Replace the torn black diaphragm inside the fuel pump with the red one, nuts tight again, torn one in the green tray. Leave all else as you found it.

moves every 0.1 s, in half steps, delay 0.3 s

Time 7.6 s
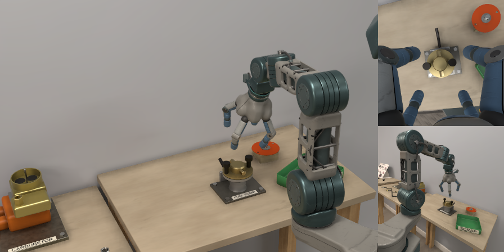C528 R533731665481594530582532452100t500442658i561500658m500561658r439500658e571656576

R506530514480506488500t500513500i487500500m500487500r513500500
R507530512482506489500t500511500i487500500m500487500r513500500
R507528510482504491500t500506500i488500500m500488500r512500500
R507526510484504491500t500505498i493500498m500493498r507500498
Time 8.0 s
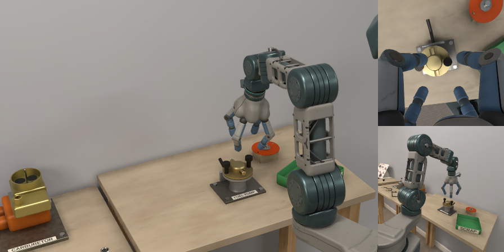C528 R535737668490598517582518446071t500458658i547500658m500547658r453500658e568658588

R506520508488502492500t500514494i480500492m500480492r520500492
R503514503493500496500t500501500i498500500m500498500r502500500
R502506499497500497500t500496502
hold
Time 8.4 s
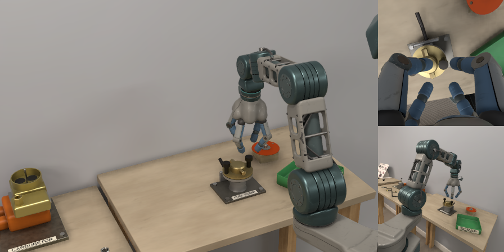C528 R536743671498600503581504441047t500468657i534500658m500534658r466500658e564661600

Rt500497501
hold
hold
R502508499
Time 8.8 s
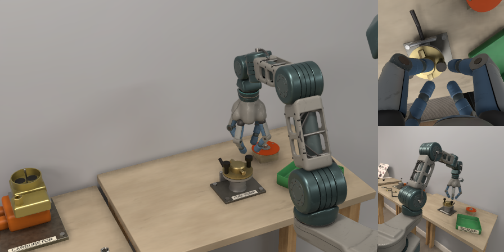C528 R536744671500600500581500441042t500469657i530500657m500530657r470500657e563662603

R502518499
R502530499
R501538498
R501538496
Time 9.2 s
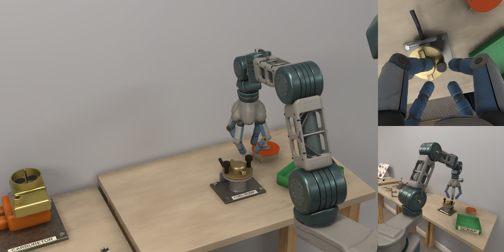C528 R536745671500600500581500441044t500469657i531500658m500531658r469500658e563662603

R501532496
R503522497
R502512499
R503506497
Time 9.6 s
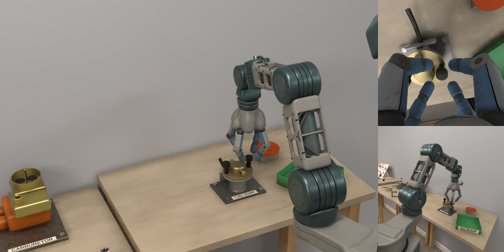C528 R536753672500600500581500441044t500469657i531500658m500531658r469500658e562664605

hold
hold
hold
Rt500505500i495500500m500495500r505500500
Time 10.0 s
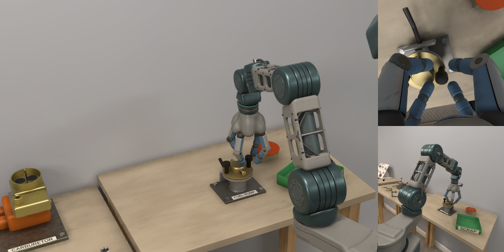C528 R536755672500600500581500441044t500469657i531500658m500531658r469500657e562664606

hold
Rt500505500i495500500m500495500r505500500
Rt500505500i495500500m500495500r505500500
Rt500505500i495500500m500495500r505500500
R501500498500498500500t500505500i495500500m500495500r505500500
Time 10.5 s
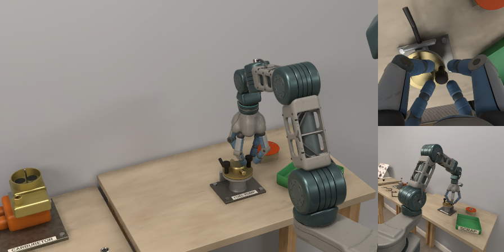C528 R536755672500600500581500441036t500473657i527500658m500527658r473500658e562664606

Rt500505500i495500500m500495500r505500500
R502500499500496500500t500505500i495500500m500495500r505500500
R503502497502492501500t500505500i495500500m500500499r505500500
R501502498502484501500t500505500i494500500m500500499r500500499
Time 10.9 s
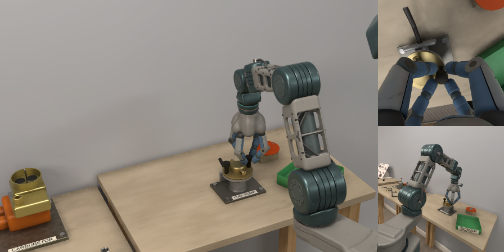C528 R536755672500600500581500442025t500479657i522500658m500523658r478500658e562664606

R501502498500466500500t500506497i490500495m500488495r510500495
R503502497500442500500t500517490i473500483m500469483r528500483
R503502497500416500500t500522485i466500475m500462476r536500476
R503500497500398500500t500524484i464500473m500460473r539500473
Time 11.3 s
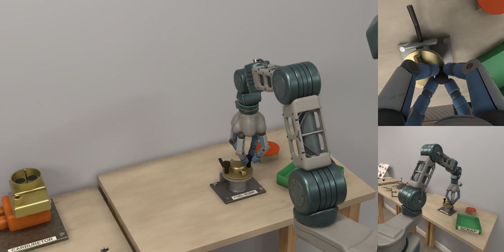C528 R536755672500600500586500449021t500483658i518500659m500523658r479500658e562664606

R502500499500390500500t500526482i461500469m500457469r542500469
R502500499499388502500t500528480i458500464m500454464r545500464
R502500499499388502500
R504498501499388502500m500455464
